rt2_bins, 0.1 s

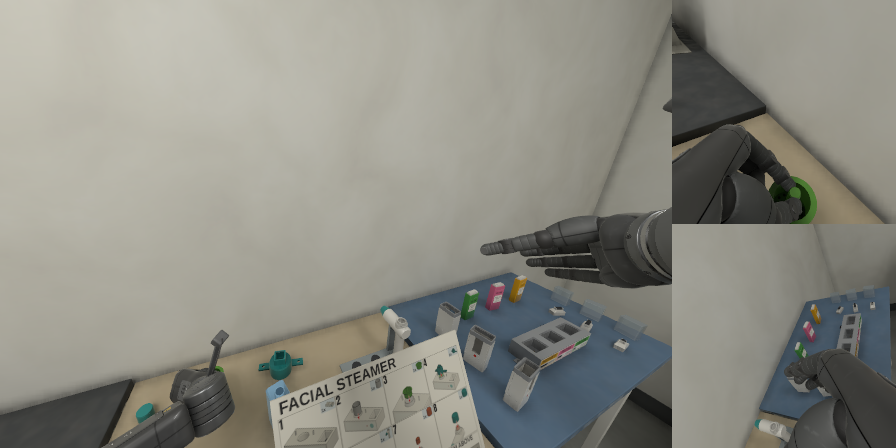R 290 -372 534, 85 22 -49, 17 -97 -15, 96, tips 15 -12 123, 21 106 124, 4 106 125, -13 107 122, -28 104 102. L 612 122 103, 66 -25 -71, -35 -94 0, 1, tips 15 -34 124, 17 -56 126, 6 -45 63, -10 -42 56, -22 -42 51. Base. Head -20 16. Camera 101 -35 663, 89 -33 -32, -34 -94 1

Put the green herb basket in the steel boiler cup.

0 128 128 128 128 128 128 0 128 128 128 128 128 128 128 128 128 128 128 128 128 128 128 113 133 139 129 128 116 255 128 128 128 128 128 128 128 128 128 128 128 128 128 128 128 128 128 128 128 128
